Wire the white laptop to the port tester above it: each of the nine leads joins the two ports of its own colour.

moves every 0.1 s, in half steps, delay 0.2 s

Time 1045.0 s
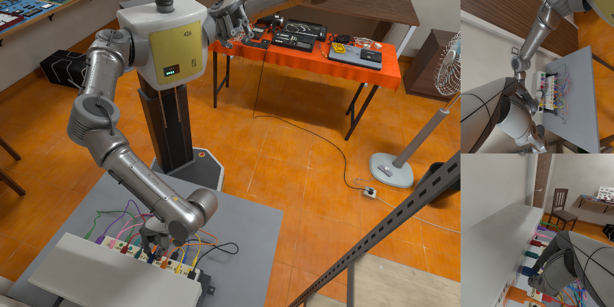C549 R449686314485590460407501537001t516537634i517561635m507549568r489546560e417606367 L506587431530586460587492549016t516472622i517426623m507453580r489456571e578569512

R492500488t501526489
R492500488t500526489
R491500487t500526489
R491500485t500526489
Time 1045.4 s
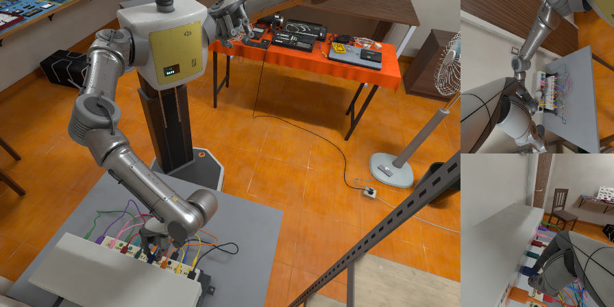C549 R449685314485590460407501537001t516537634i517561636m507549568r489546560e418607367 L506587431530586459587492549016t516472622i517426623m507453580r489456571e578569512

R491500487t500526489
R492498488t500526489
Rt500526490
Rt500526490
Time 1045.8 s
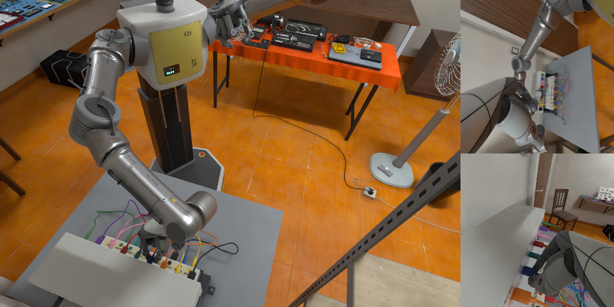C549 R449685313485590460407501537001t516537634i517561636m507549568r489546560e418607367 L506587431530586459587492549016t516472622i517426623m507453580r489456571e578570512

Rt503526489
Rt503526489
R493500492t503526489 L496498498
R494500495t503526489
R496500498t503526489
R497498501t503526489
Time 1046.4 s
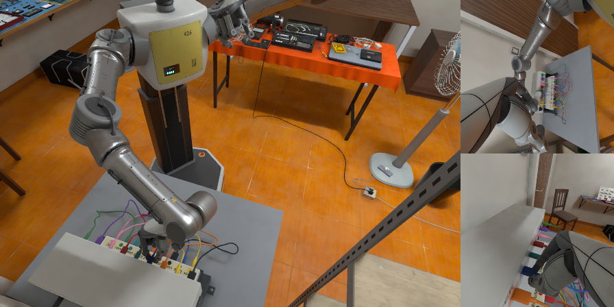C549 R449685313485590460407500537001t516537634i517561636m507549568r489546560e418607367 L506587431530586459587493549016t516472622i517426623m507453580r489456571e578570512

R497498503t503526489
R498498504t503527489
R498498504t503527489
R498498504t503527489
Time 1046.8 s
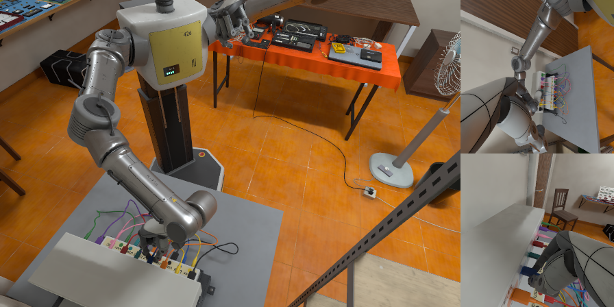C549 R449685313485590460407501537001t516537634i517561636m507549568r489546560e418606367 L506587431530586460587492549016t516472622i517426623m507453580r489456571e578569512

Rt503527489i505473487
Rt503527489
Rt503527489
Rt503527489
Rt503527489
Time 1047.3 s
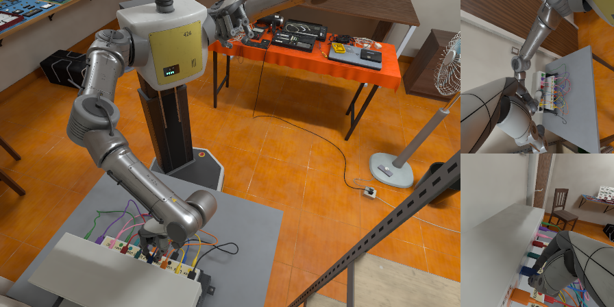C549 R449685313485590460407501537001t516537634i518561636m507549568r489546560e417606367 L506587431530586460587492549016t516472622i517426623m507453580r489456571e578569512

R500498504t503527489
R501498507t503527489
Rt503527489
Rt503527489
Rt503527489
Rt503527489
Rt503520493i503479491
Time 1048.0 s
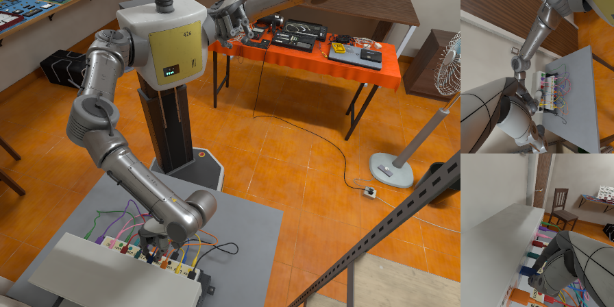C549 R448685313485590459407501537001t516537634i518561636m507549568r489546560e417606367 L505587431530586460587492549016t516472622i517426623m507453580r489456571e578569512

R500496504t501507498i501493498
Rt500499500i499500500
Ri498500500
R501496503t500499500i499500500
R502480505i500500499
